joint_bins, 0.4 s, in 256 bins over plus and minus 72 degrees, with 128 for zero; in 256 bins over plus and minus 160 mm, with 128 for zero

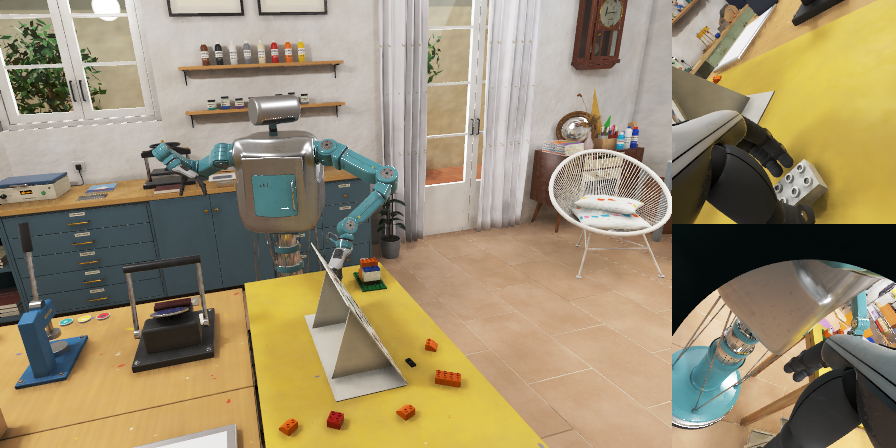R joints -54 41 89 136 129 -115 -74, 102 -398 291, 1 0 -100, 0 100 0, 96, tips 15 -12 123, 21 106 124, 4 106 125. L joints 56 63 -86 101 33 -35 52, 476 310 25, 0 0 -100, -97 24 0, 43, tips 15 -17 124, 21 -75 126, 4 -76 125. Torso joints 336. Base. Camera 1879 526 756, -94 -14 -33, -13 99 -5

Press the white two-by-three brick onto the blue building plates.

128 128 128 128 128 128 128 255 128 128 128 128 128 128 128 128 128 128 128 128 128 127 128 128 73 128 124 128 128 134 128 128 133 128 128 128 128 128
